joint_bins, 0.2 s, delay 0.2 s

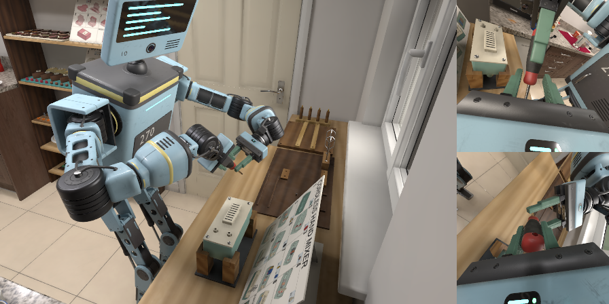R joints 105 55 -83 119 106 -52 -89, 433 -99 225, 12 70 -71, 46 59 66, 33. L joints 85 20 -69 80 -48 71 -56, 439 -65 201, -46 -81 -36, -88 40 24, 42. Torso joints 483. Base. Camera 714 -910 760, -28 82 -50, 94 33 2

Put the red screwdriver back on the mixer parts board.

128 128 128 128 128 128 128 1 128 128 128 128 128 128 128 8 128 128 128 128
